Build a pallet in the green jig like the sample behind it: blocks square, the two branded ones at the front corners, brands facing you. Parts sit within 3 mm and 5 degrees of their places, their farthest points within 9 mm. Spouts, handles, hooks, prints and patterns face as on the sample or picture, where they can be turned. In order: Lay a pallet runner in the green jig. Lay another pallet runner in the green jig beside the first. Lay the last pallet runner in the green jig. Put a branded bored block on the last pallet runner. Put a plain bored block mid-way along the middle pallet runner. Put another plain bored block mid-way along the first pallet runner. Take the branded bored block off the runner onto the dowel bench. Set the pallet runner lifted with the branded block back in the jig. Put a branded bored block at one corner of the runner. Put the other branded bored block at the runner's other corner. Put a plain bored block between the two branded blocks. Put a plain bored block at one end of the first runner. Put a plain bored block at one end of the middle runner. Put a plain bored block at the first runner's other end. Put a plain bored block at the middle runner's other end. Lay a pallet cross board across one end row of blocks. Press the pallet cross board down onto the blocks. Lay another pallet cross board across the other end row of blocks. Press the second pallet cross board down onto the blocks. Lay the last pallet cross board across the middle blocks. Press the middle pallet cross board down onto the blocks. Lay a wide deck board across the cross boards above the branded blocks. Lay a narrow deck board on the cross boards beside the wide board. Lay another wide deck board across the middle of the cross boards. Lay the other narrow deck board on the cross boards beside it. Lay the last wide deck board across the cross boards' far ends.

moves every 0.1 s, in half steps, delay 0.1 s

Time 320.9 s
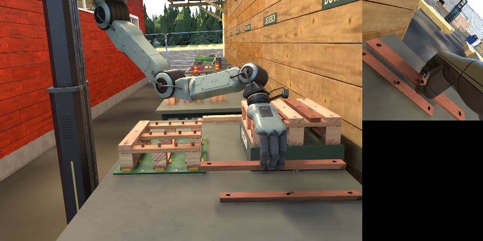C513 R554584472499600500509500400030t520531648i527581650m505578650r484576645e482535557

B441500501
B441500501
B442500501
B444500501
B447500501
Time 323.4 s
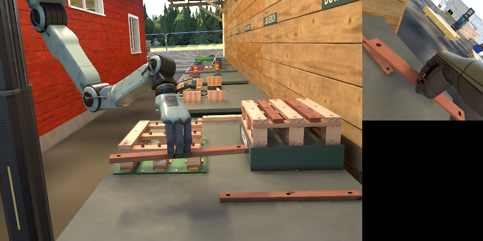C513 R495574485500600499530499405030t520531648i527581650m505578650r484576645e418548562

R470496596503466501500
R471496598501464502500
R474496599503464501500t500534488m501491497
R473496597503466501500
R471496598503466501500
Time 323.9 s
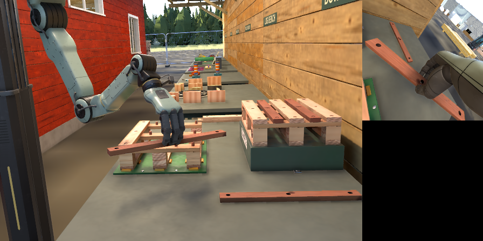C513 R487572512500600499560499420030t519531648i527580650m505579650r484576645e404560576

R472496600503466501500
R473496597503466501500
R473496597503466501500
R471496598501466502500
R472496600501464502500
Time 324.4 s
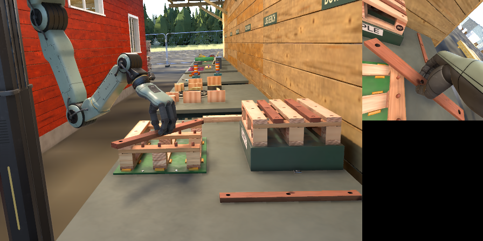C513 R479571539500600498582499443030t519531648i527580650m506579650r484576645e392566587

R474496599503464501500
R473496597503466501500
R471496598503466501500
R473496597503466501500
R474496599503466501500
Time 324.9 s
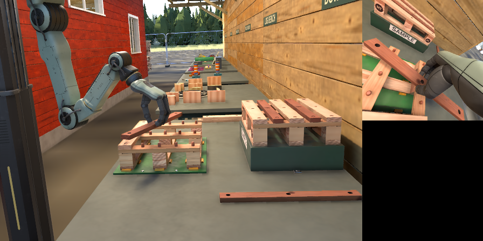C513 R471570566500600498596500473030t519531648i527580650m506579650r484576645e381569595

R474500599503464501500
R473506597503466501500
R476518584503470501500
R482530564503476501500t502534488r501496499
R488536541503486501500
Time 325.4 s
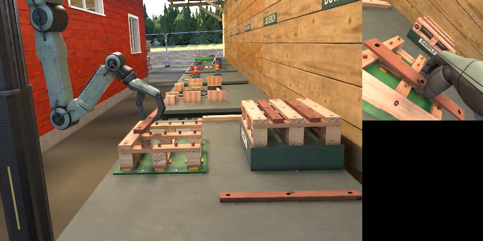C513 R464573590500600499600500502030t519531648i527580650m506579650r484577645e369570600

R494536520503492501500
R498530510
R501518502
R500508500
R500504500
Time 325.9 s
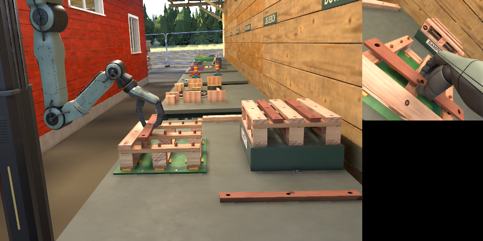C513 R463579592500600500600500506030t519531648i527580650m506579650r484577645e364570602

hold
hold
R500500500
R498502501499502498500
R498504501t503534488m500491496
R499504503499502498500
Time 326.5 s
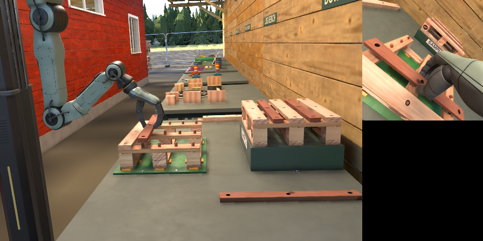C513 R463580593500600500600500505030t519531648i527580650m506579650r484577645e362570602

R501504502499502498500
R500504500499502498500
R500506500
R498508501
R498510501
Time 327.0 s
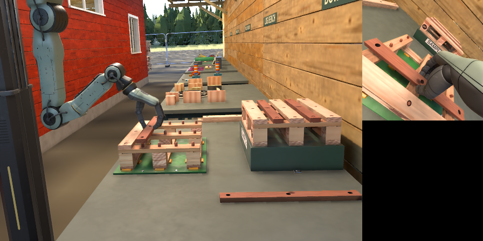C513 R463582593501600499600499503030t519531648i527581650m505579650r484577645e360569602

R500510500
R502508499
R500508500
hold
hold
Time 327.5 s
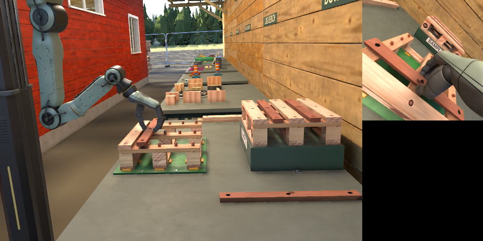C513 R463584593501600499600499503030t519531648i527581650m505579650r484577645e359569603

hold
R500506500
R500514500
R500518500
R500516500
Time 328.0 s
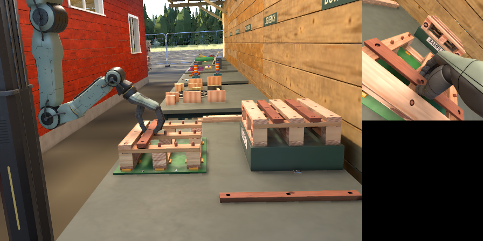C513 R463587593501600499600499503030t519531648i527581650m505579650r484577645e357569603

R500512500
R501514502t503526492i500484495m500493498r500497499
R501508502t501509498i500494499m500498499r500499500
R500502500t500499500i500501500m500501500r500501500
R500500500
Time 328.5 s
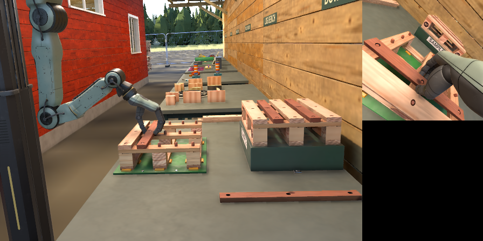C513 R463587593502600499600498503031t519530648i527581650m505579650r484577645e357569603

R503498501i500501500m500501500r500501500
R503494501t500499500m500501500r500501500
R505488502t500498500i500503500m500503500r500503500
R508476512500496500500t500496500i500505500m500506500r500508500
R512468525500492500500i500504500r500508500
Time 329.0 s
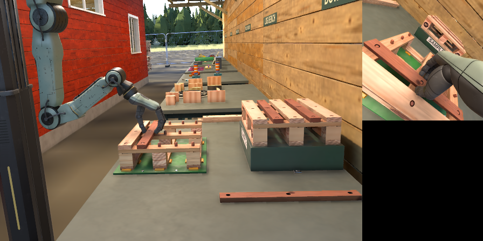C513 R464585593502600499600499504038t519526648i527584650m505582650r484580645e360569602

R523472549500482500500t501499500r500506500
R534480572500472500500m500502500r500503500
R539490588501466502500t500497500i500504500m500505500r500505500
R543498595501464502500t500493500i500507500m500508500r500508500
R544500599502464499500t500490500i500510500m500510500r500510500
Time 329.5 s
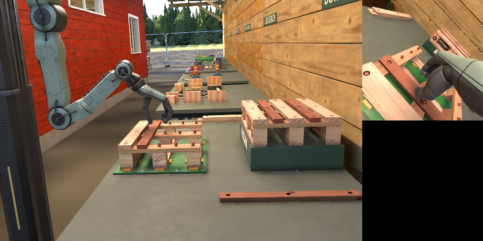C513 R472579611501600499596499527048t519523648i527589650m505590650r484590646e374570601

R544500599502464499500t500491500i500508500m500508500r500508500
R543498597502462499500r500505500
R543498597502462499500
R543500597503464501500
R544502599503464501500
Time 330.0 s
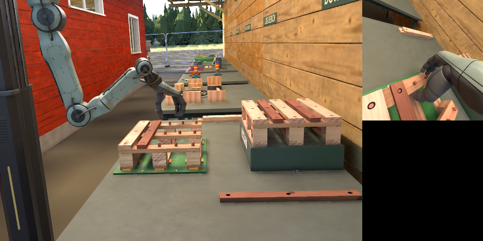C513 R484579639501600499581500559067t519513648i527599650m505599650r484600646e392567605

R544500599502462499500
R543500597502462499500
R545500596502464499500
R546500598502464499500
R543500597502462499500
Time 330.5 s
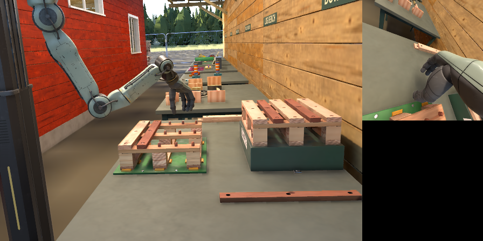C513 R496579666500600499555501583067t519513648i527599650m505599650r484600646e412558616

R543500597504464498500
R541498591504466498500
R540498585502468499500
R537500578502470499500
R533500571502474499500
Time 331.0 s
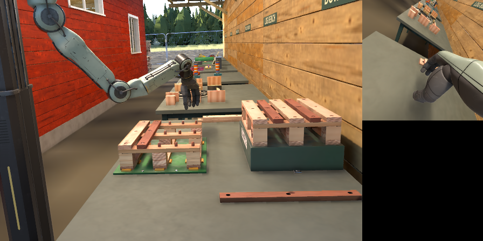C513 R508579692500600499524501597067t519513648i527599650m505599650r484600646e431543629

R526500554502480499500
R518500538502486499500
R511500519502492499500
hold
hold
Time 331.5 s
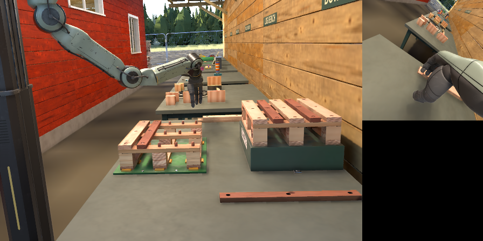C513 R513579703500600500510500600067t519513648i527599650m505599650r484600646e439533635

hold
hold
hold
R500500500 B501500500
B507500501
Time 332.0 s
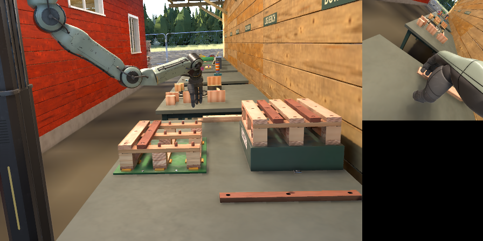C513 R513579703500600500510500600067t519513648i527599650m505599650r484600646e438533635

B516500503
B526500505
B534500507
B542500509
B549501510
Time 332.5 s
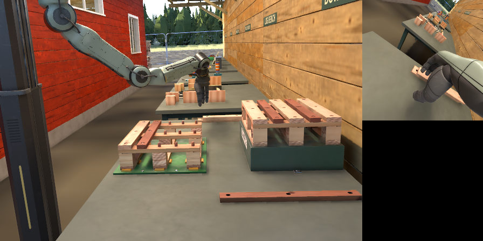C513 R526579708500600500508500600067t519513648i527599650m505599650r484600646e453533638

B554501511
B556501510
B558501510
B558501510
B555500510
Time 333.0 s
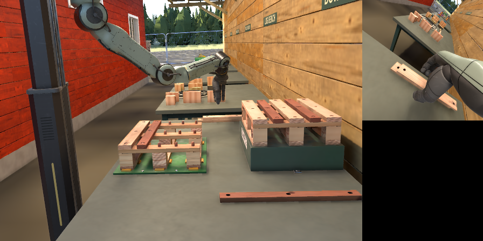C513 R553579720500600500504500600067t519513648i527599650m505599650r484600646e483533648

B551500509
B547500510
B541500509
B532500507
B523500505
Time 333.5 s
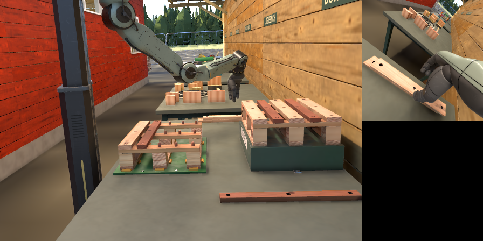C513 R573580730500600500500500600067t519513648i527599650m505599650r484600646e505533655

B513500503
hold
hold
hold
hold
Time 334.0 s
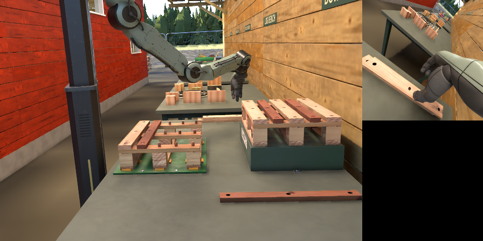C513 R575579731500600500500500600067t519513648i527599650m505599650r484600646e508533656

hold
R504522499
R504544499
R502560499
R502564499
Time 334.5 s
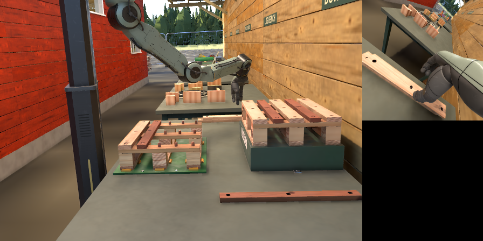C513 R576588731500600500500500600067t519513648i527599650m505599650r484600646e508533656

R502554499
R502538499
R500522500
R498510501
R498504501
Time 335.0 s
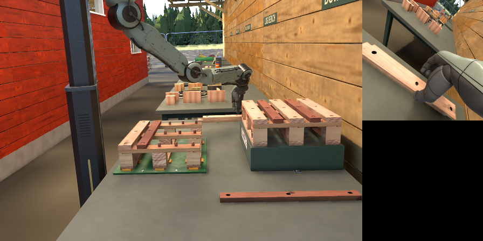C513 R576597731500600500500500600067t519513648i527599650m505599650r484600646e508533656

R500502500
hold
hold
hold
R497510499
R497520499
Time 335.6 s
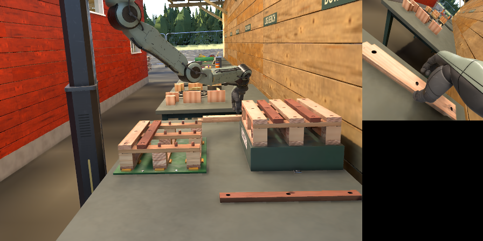C513 R576598731500600500500500600067t519513648i527599650m505599650r484600646e508533656

R498526501
R500526500t500504500i500499500m500498500r500498500
R500522500t500507500i500495500m500495500r500495500
R500516500t500510500i500492500m500492500r500492500
R499510498t500511500i500490500m500490500r500490500
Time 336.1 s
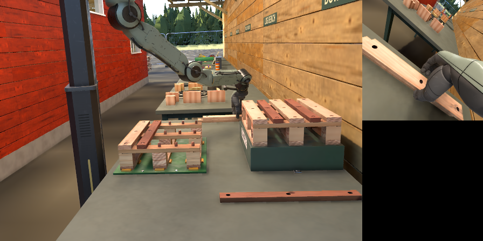C513 R576605731500600500500500600056t519519648i527594650m505594650r484595646e509532656

Rt500510500i500489500m500489500r500489500
Rt500497500i500493500m500489500r500489500
Rt501504499i500496499m500499499r500496500
R500502500t502521496i500491497m501499498r500498499
Rt503536491i500485496m501497498
